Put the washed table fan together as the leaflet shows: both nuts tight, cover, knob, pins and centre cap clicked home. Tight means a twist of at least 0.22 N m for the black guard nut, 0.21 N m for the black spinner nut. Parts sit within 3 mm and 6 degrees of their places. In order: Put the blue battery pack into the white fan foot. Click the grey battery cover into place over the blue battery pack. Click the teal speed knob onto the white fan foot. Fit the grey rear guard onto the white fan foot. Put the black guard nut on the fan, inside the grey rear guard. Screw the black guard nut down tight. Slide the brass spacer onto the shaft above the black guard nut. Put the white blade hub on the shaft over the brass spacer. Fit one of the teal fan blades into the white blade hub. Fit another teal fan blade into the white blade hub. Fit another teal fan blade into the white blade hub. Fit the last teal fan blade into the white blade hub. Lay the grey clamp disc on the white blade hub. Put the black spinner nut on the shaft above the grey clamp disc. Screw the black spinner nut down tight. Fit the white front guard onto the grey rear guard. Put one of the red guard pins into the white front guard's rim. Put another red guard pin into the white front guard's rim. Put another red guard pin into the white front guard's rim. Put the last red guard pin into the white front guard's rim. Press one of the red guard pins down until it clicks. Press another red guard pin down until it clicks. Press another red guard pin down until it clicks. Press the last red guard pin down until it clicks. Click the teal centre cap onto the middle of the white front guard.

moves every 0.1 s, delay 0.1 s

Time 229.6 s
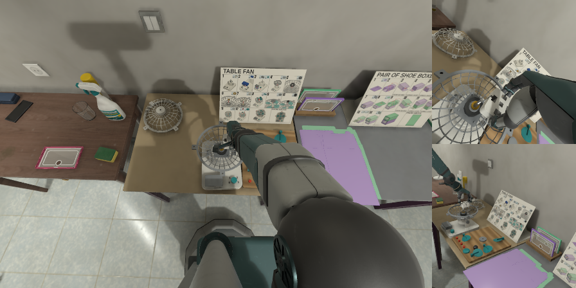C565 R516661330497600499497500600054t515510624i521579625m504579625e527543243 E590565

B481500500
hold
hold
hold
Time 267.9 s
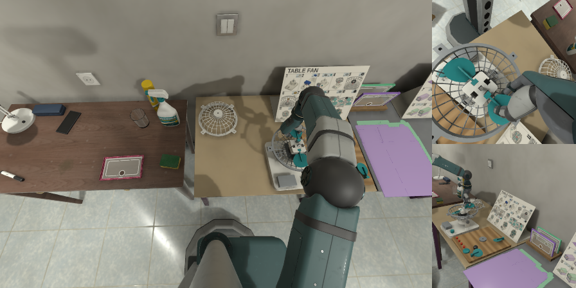C565 R590673344560580508421560491006t516532624i521556625m504550625e555582267 E590565

R499500498
R499500498
R499500498
R499501498
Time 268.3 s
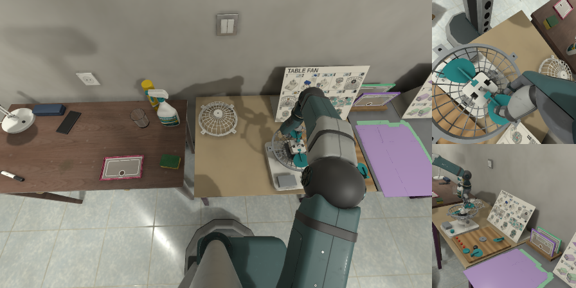C565 R590673343560580508421561491006t515532624i521556625m504550625e555581267 E590565

R499501499
R500501500
hold
R501501500
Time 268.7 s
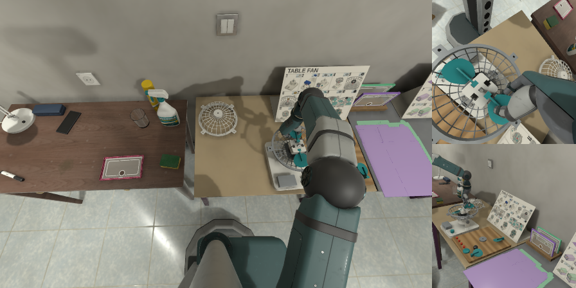C565 R589674343560580508421560491006t515532624i521556625m504550625e555581267 E590565

R501501501499500500500
R500502501497500501500
R500502502495500502500
R501503502494500502500
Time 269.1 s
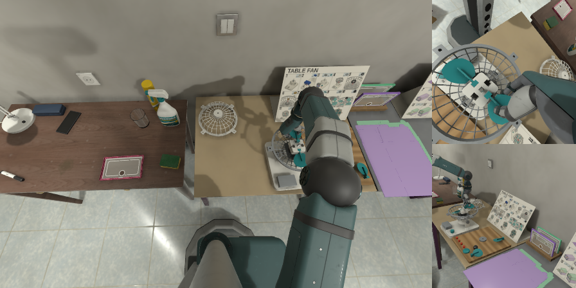C565 R590674343559580505420559489006t515532624i521556625m504550625e555584268 E590565

R501503502494500502500
R501503501494500502500
R500503501494500502500
R500503500
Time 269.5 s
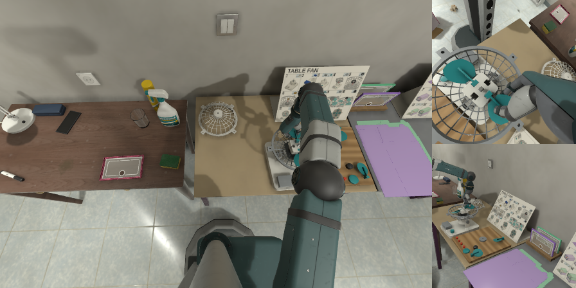C565 R590675344557582498419556483005t515532624i521555625m504550625e556595270 E590565

hold
Rt500512496i500498499m501493496
hold
hold
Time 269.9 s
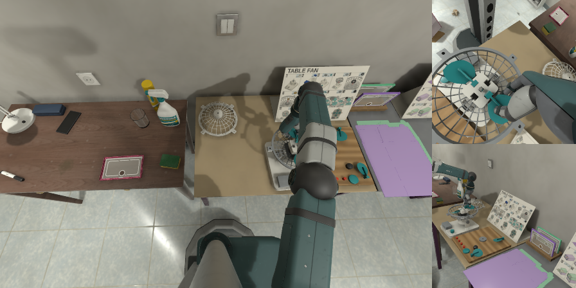C565 R590676344556583496418555482005t515532624i521555624m504550625e557600271 E590565

hold
hold
hold
hold
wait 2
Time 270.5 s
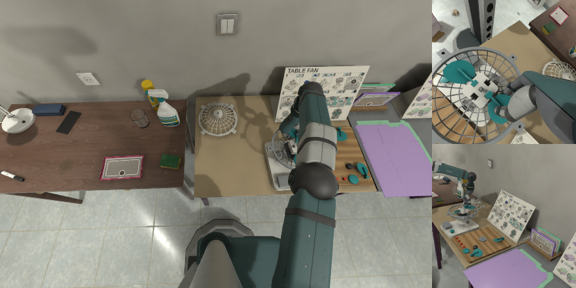C565 R590676344556583496418555482005t515533624i521555624m505550625e557600271 E590565

R500500501
R500500500
R500500500500499500500
R500500499t501511497
R500500499500500500500
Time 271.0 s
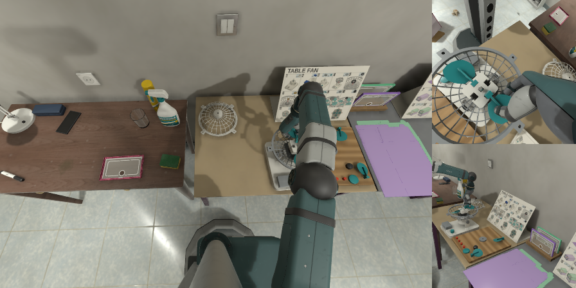C565 R590676344556583497418555482005t515533624i521555624m505550625e556601271 E590565

R501500499
hold
hold
R501501500
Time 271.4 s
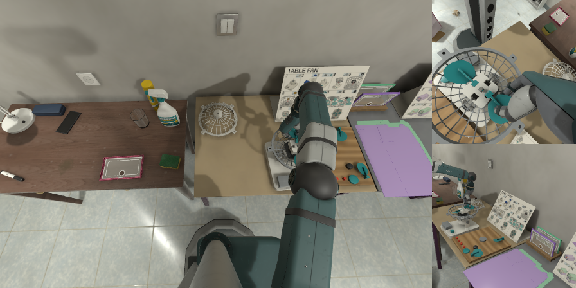C565 R590676343556583497418555482005t515533624i521555624m505550625e557600271 E590565

hold
R501500500
hold
R500500500t502511496m500492495
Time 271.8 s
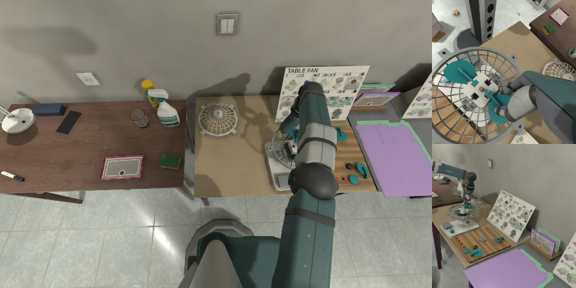C565 R590676344556583496418555482005t515533624i521555624m505550625e557601271 E590565

hold
hold
hold
hold
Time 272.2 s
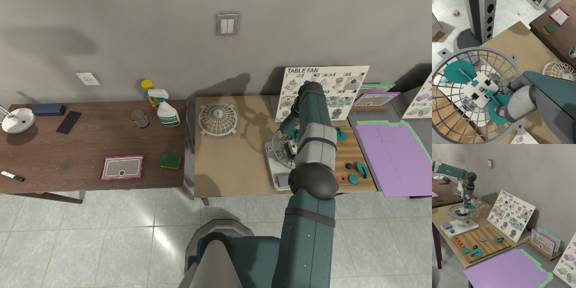C565 R590676344556583496418555482005t516533623i521555624m504550625e557601271 E590565

hold
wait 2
R500497500
R500494500
R500492500
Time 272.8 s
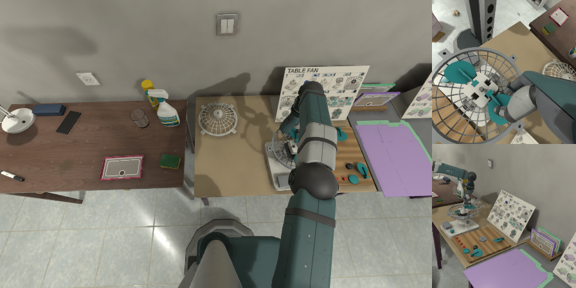C565 R590675344556583496418555482004t516533623i521555624m504549624e557600271 E590565

R500492500
R500495499
Rt499511497
R500499500
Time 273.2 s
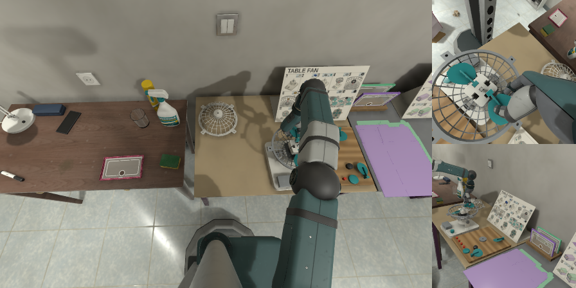C565 R590673343556583497418555482004t517533623i521555624m504549624e557598271 E590565

hold
hold
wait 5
R500500500502499500500
R500500499504497499500
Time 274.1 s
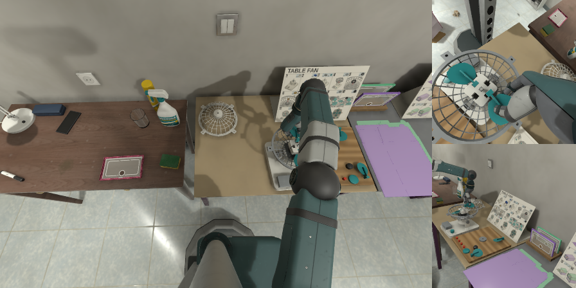C565 R590672344556583497418555482004t516533623i521555624m504549624e556598271 E590565

R500499498505496499500
R501499498506495499500
R501500498506494498500
R500500498506494498500
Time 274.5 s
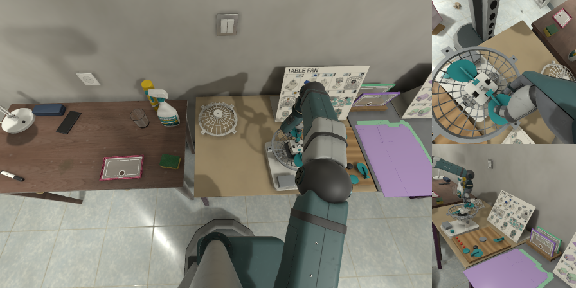C565 R590673344557582505420557481004t516533623i521555624m504549624e556588269 E590565

R500500498506495498500
R500500499506495498500
R500501499504496499500
R500502499502498499500t498511497
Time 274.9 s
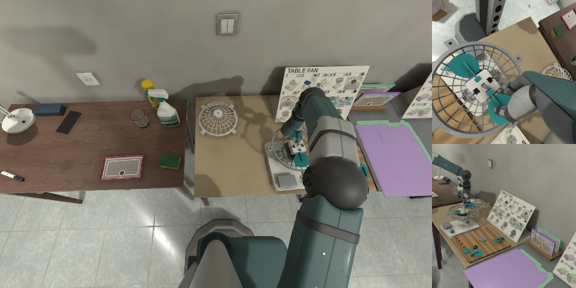C565 R590673344559579517423561480004t516533623i521555624m504549624e555579266 E590565

R500503499
hold
R499501499
R498501498
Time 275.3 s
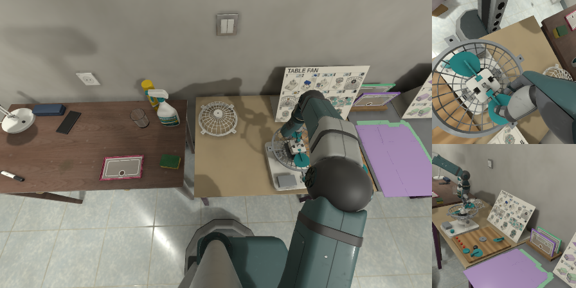C565 R590674343559578520424562480005t516533623i521555624m504549624e555578265 E590565

R498501498
R498500498
R499500498
hold
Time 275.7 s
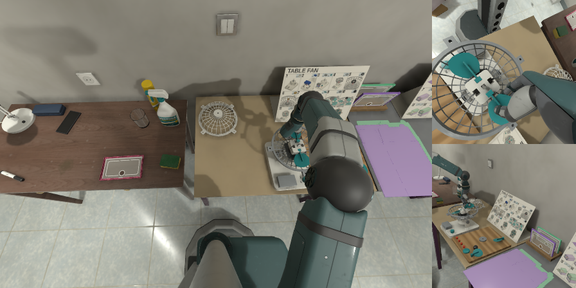C565 R589674343559578520424562480005t515533623i521555624m504550624e555577265 E590565

R501501500
hold
R501501500
R501501500
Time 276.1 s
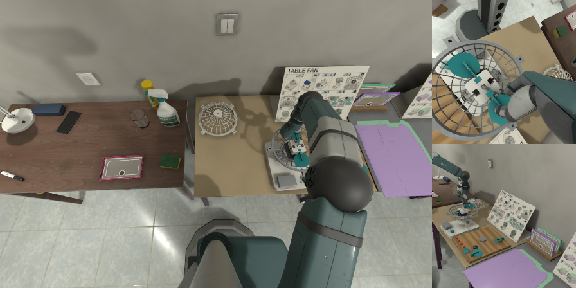C565 R589674343559579520424562480005t515533623i521555624m504550624e555577265 E590565

R501502501497500501500
R500503501494499502500
R500503502493499502500
R501503501494500502500
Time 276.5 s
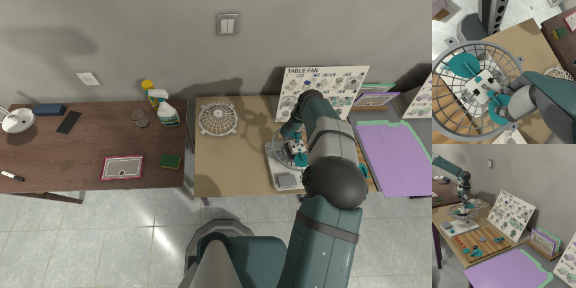C565 R590675343558580517423560477004t515533623i521555624m504550624e555581267 E590565

R501503501494500502500
R500503501494500502500
hold
R500500500
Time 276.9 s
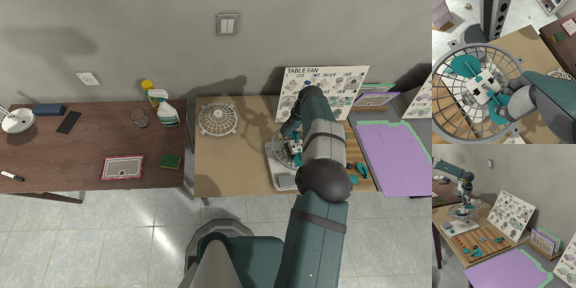C565 R590676343555583509422555471004t515533623i521556624m504550624e556591270 E590565

hold
hold
hold
hold
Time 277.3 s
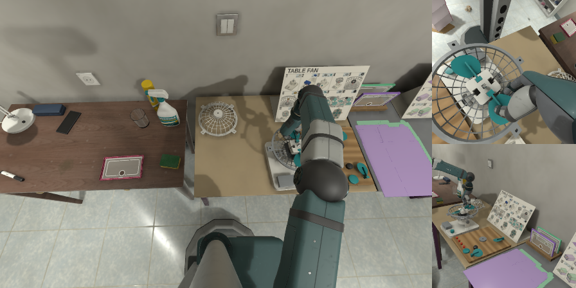C565 R590677343555583508421555471004t515533623i521556624m504550624e556592270 E590565

hold
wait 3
R500503499501501500500
R501506499502501499500
R502507499502501499500
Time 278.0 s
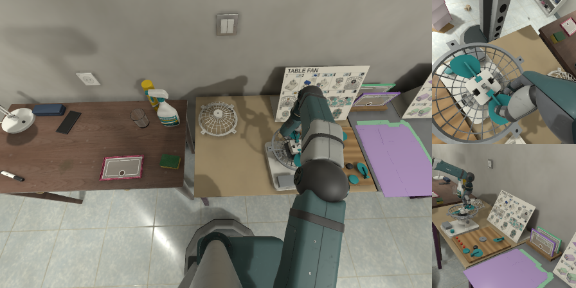C565 R590677343555583509421555472004t515533623i521555624m504550624e556592270 E590565

R502506499
R501504500501501500500
R501502500
hold
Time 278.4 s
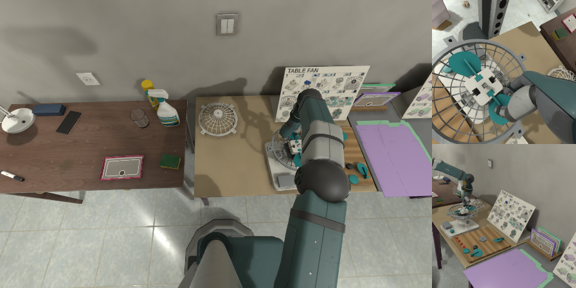C565 R590680343556582509421556474004t515533623i521556624m504550624e557592269 E590565

R500500499500500500500
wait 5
Rt500511497i499496499m501493496
Rt500509497i499497499m501494497
Rt500503499i500499500m500498499
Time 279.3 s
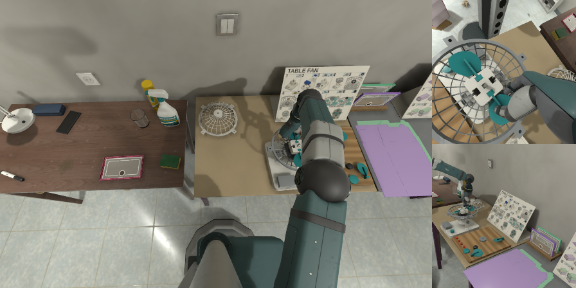C565 R590680343556582509421556474004t515533623i521556625m504550624e557591269 E590565

Rt500499500i501501500m500501500
Rt500497500i501503500m499503500
Rt500496500i500505500m500505500
Rt500487500i500514500m500518500
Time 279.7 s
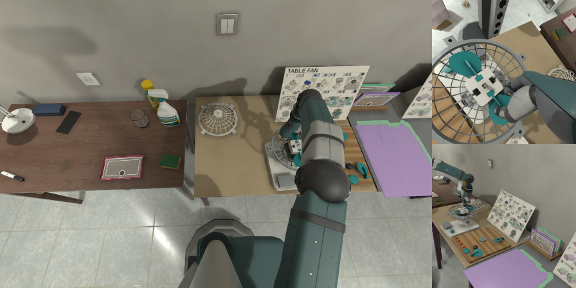C565 R590680343556582509421556474009t515531624i522557625m504552624e557591269 E590565

Rt500490501m500514500
Rt500495501i500509501m500514501
Rm500507501
hold
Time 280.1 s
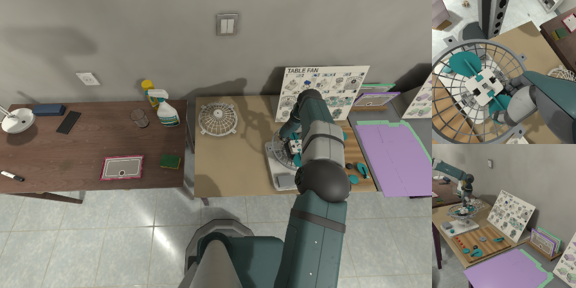C565 R591680343556582509421556474033t515521624i521571625m504568625e557591269 E590565

hold
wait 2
R496499499500499500500
R490498497
R485494495500498500500
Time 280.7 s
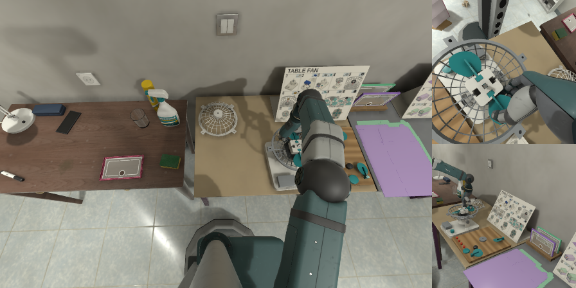C565 R590680343556582510422556474034t515522625i521571626m504571625e556591269 E590565

R485489494500497500500
R490482495
R495475498
R498477500
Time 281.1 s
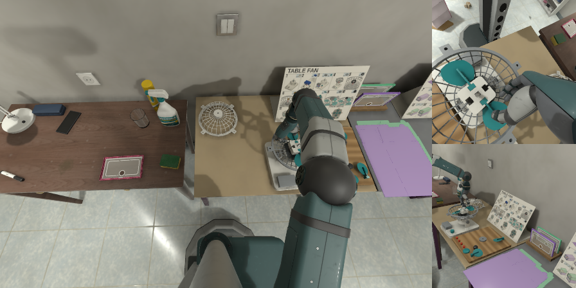C565 R584675341556582512422556472034t515522625i521571626m504571625e553582268 E590565

R499483499
R500491500
R500497500
hold
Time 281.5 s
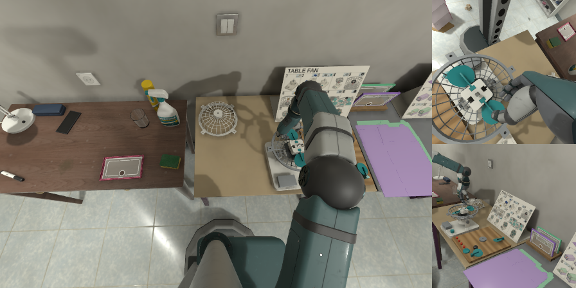C565 R584668341556582512422556471034t515522625i521571626m504571625e553578267 E590565

hold
hold
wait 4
R500499501501503500500t500507500i500494500m500495500
R501499503502507499500
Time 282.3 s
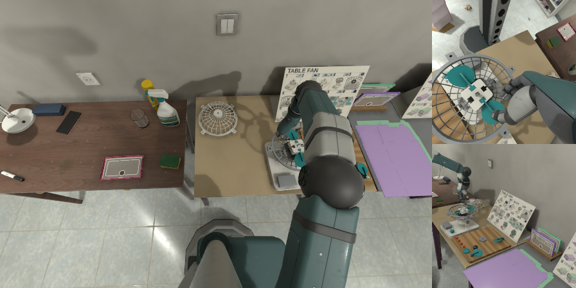C565 R584668341556582511422556471034t515522625i521571626m504571625e553579267 E590565

R502498507504512498500t500507500i500494500m500494500
R503498510506518498500t500506500i500494500m500494500
R504497513508525497500t500505500i500494500m500494500
R505497515509529498500t500505500i500494500m500494500
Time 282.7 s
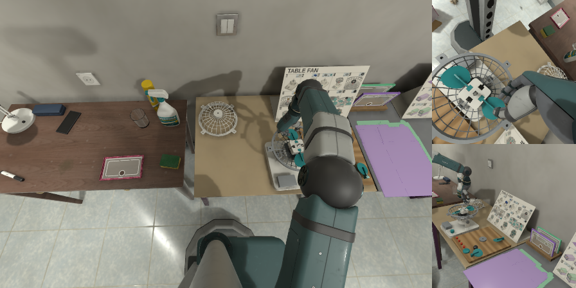C565 R585667344559580506420559488019t515530625i521564626m504564626e553580267 E590565

R506496517510530499500t500505500i500493500m500494500
R506496516511531499500t500505500i500493500m500494500
R507496516512531500500t500505500i500493500m500494500
R507495516512529501500t500506499i500494499m500494499
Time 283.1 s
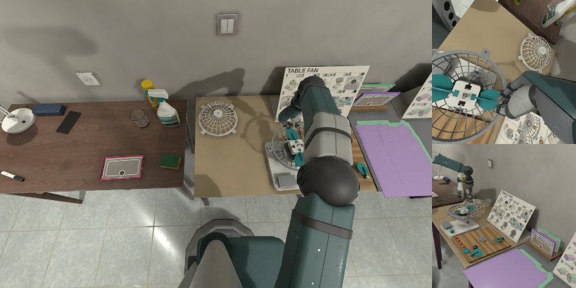C565 R587666350560580490426560532006t515536625i521556626m504557626e554582267 E590565

R506496513510526502500t500506500
R505497511508521502500t500504498i499496498
R503498508506515502500t501513495i499491496m501496498
R502499504504509501500t501506497i499495498m501498499
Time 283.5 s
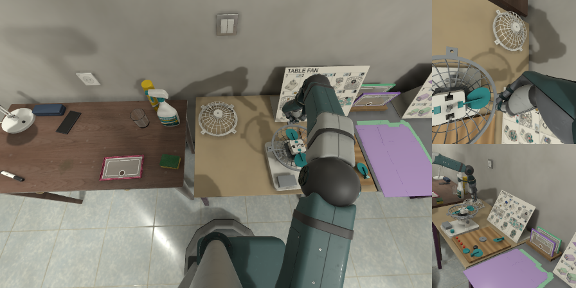C565 R589664355552583480444551565000t515541625i521551626m504551625e555583268 E590565

R501499502502504500500t501503499i500497499m500499500
R500499500501501500500
hold
hold
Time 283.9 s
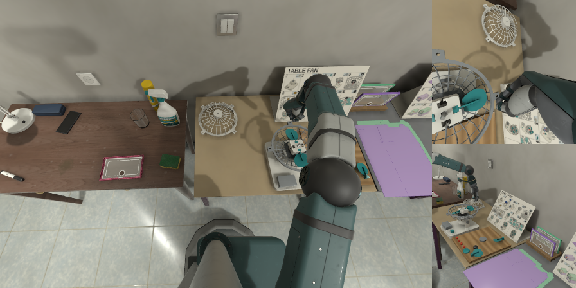C565 R590664357549585479449547572000t515541624i521551625m504550625e555583267 E590565

hold
R500500500 B505500500
B515500500
Rt500503499 B527500500
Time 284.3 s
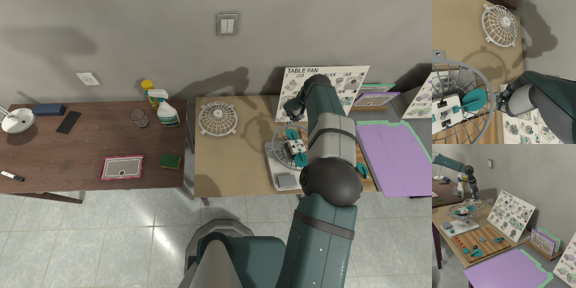C565 R590664357549585479449547572000t515541624i522551625m504550625e556583267 E590565

B538500500
B547500500
B554500501
B561500501
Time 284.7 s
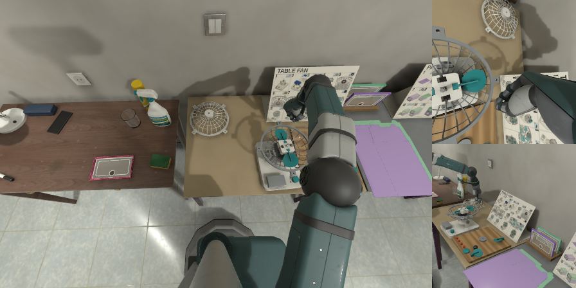C565 R590664357549585479449547572000t515541624i522551625m504550625e556583267 E590565

B565500501
Ri499497499 B567500500
B568500500
B567500501
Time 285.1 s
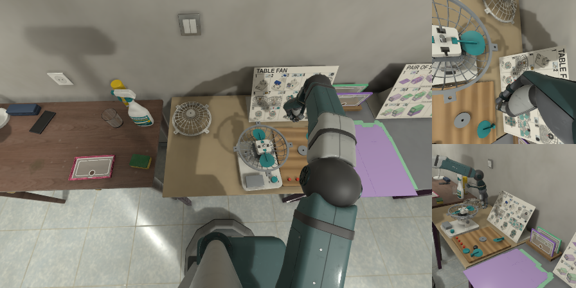C565 R590664357549585479449547572000t515541624i521551625m504550625e555583267 E590565

Rt501502499i500497499 B563500501
B558500500
B551500500
B542500500
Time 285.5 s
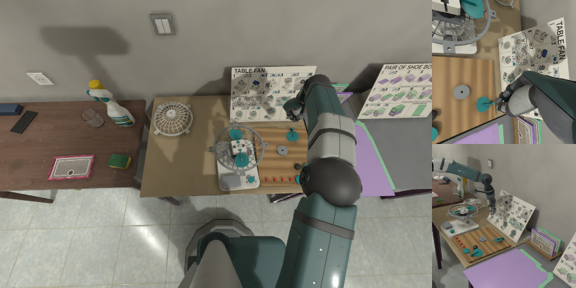C565 R590664357549585479449547572000t515541624i521551625m504550625e555583267 E590565

B531500501
B521500500
B510500500
hold
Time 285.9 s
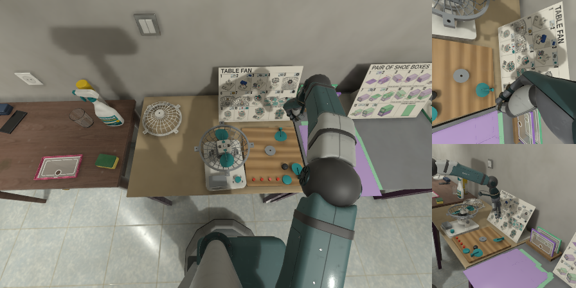C565 R590664357549585479449547572000t515541624i521550625m504550625e555583267 E590565

hold
hold
hold
R501503501501503501500t501504500
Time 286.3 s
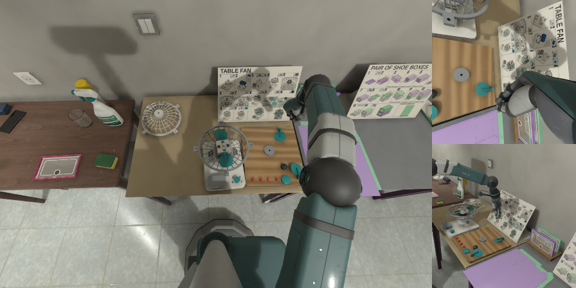C565 R590664357549585479449547572000t515541624i521550625m504550625e555583267 E590565

R501507503503507501500
R504514506505512502500
R506521509508518504500
R507528512511524505500t501503499
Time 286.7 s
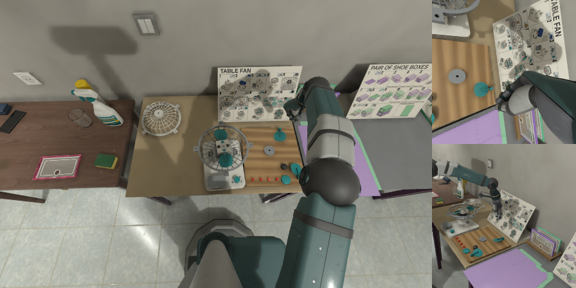C565 R591667358545586477456544578000t515541624i521551625m504550625e556585268 E590565

R508532513513527507500
R509533513514529508500
R510534513514529509500
R510535513515529510500
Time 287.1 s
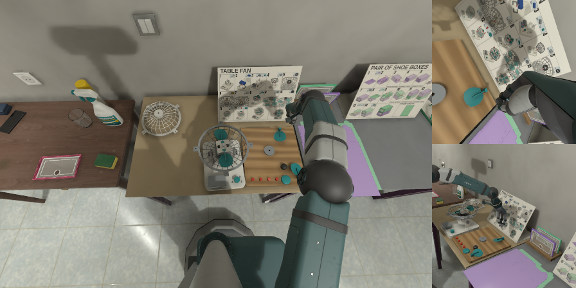C565 R593680363528594478487526596000t515541624i522551625m504550625e558593269 E590565

R509534513516527510500
R508530511514523509500
R507525509512519508500
R505518506509514506500
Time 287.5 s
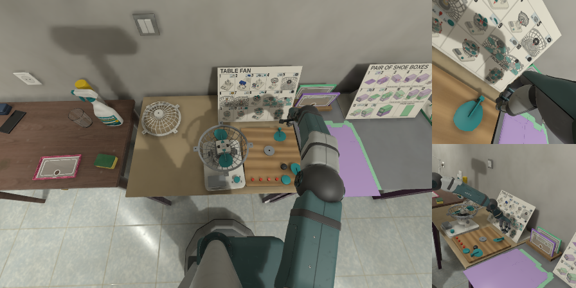C565 R596695369507599491523507597000t515541624i522551625m504550625e561603270 E590565

R503511503506509504500
R502504501
R501501500i500498499
hold
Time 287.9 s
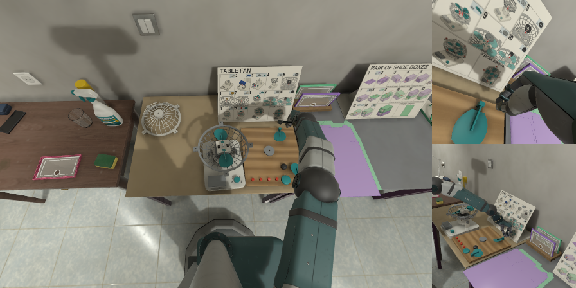C565 R597700371500600500536500593000t515541624i522551625m504550625e562607270 E590565

R500500500500500500500t500502499
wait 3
Rt501503499i499497499
hold
hold
R500506500
R500513499
